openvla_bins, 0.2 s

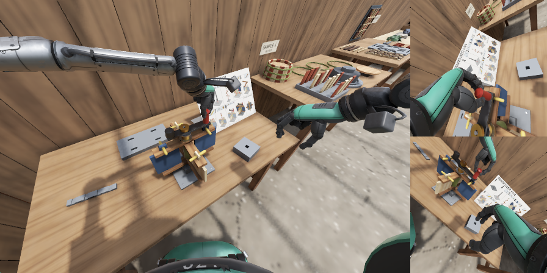R 259 8 408, -1 69 73, -69 -53 49, 50, tips 15 14 124, 24 79 125, 6 79 125, -10 40 66, -22 39 59. L 3 -88 497, -2 65 76, -31 72 -62, 16, tips 14 -30 124, 24 -61 125, 7 -62 125, -10 -43 56, -22 -42 51. Base. Head -3 41. Camera 592, 1 -69 -73

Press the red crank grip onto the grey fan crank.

128 128 128 128 128 128 132 128 128 128 128 128 128 128 128 128 128 128 128 128 128 128 128 127 129 128 113 113 3 128 128 128 128 128 128 128 128 128 128 128 128 128 128 128 128 128 128 128 128
